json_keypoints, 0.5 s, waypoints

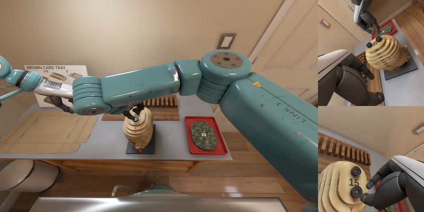R 386 97 269, 0 0 -100, 82 -57 0, 4, tips 15 33 124, 16 62 125, 6 43 74. L 399 324 293, 0 0 -100, -34 94 0, 21, tips 15 -22 124, 15 -72 126, 6 -44 74. Base. Head 0 49. Camera 126 0 623, 66 0 -75, 0 -100 0
{"right": {"points": [386.6, 97.2, 388.7, 376.3, 104.1, 268.7, 396.1, 90.4, 268.6], "thumb": [15.1, 33.3, 124.0], "index": [15.5, 61.6, 125.0], "middle": [6.3, 43.2, 73.5]}, "left": {"points": [398.8, 324.5, 413.1, 391.6, 343.4, 293.0, 405.5, 305.2, 293.1], "thumb": [15.3, -22.0, 124.4], "index": [15.2, -71.7, 125.6], "middle": [6.5, -43.6, 74.3]}, "base": [0.0, 0.0, 0.000], "head": [0.000, 0.850]}

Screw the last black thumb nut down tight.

{"right": {"points": [385.2, 95.4, 389.1, 373.9, 101.8, 269.1, 395.8, 88.2, 269.1], "thumb": [15.0, 31.4, 124.0], "index": [15.7, 62.9, 125.0], "middle": [6.4, 43.3, 72.3]}, "left": {"points": [398.8, 324.5, 413.1, 391.6, 343.5, 293.1, 405.5, 305.1, 293.2], "thumb": [15.6, -21.9, 124.4], "index": [15.1, -71.8, 125.6], "middle": [6.4, -43.6, 74.7]}, "base": [-0.1, -0.1, 0.000]}
